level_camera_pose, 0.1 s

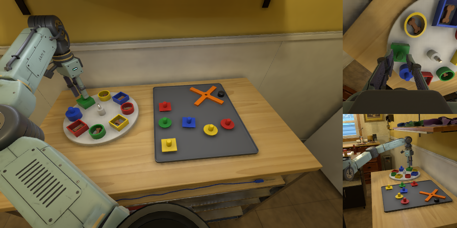R -377 396 516, 0 100 0, 87 0 -50, 32. Base. Head -7 45. Camera 1348, 0 71 70, 100 0 0
R406599379500600500587500450032 B500500500 E500500

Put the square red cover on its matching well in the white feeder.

R409596379500600500587500450032
